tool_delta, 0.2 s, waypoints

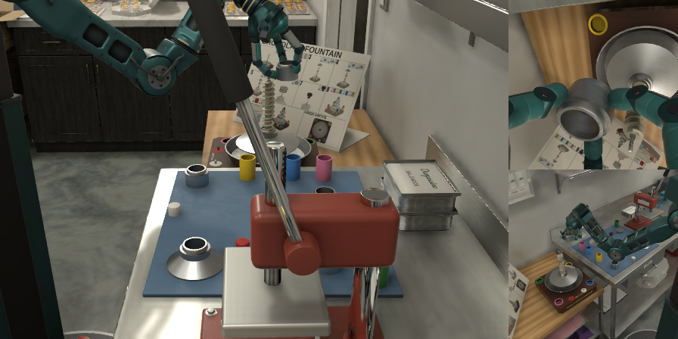R 68 354 1305, 33 93 15, -79 19 59, 46, tips 0 -35 152, 21 12 151, -30 17 152. Base. Camera 1458, 0 43 90, 100 0 0

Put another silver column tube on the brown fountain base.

R468542489497499495486t500509497i493496497m510494497
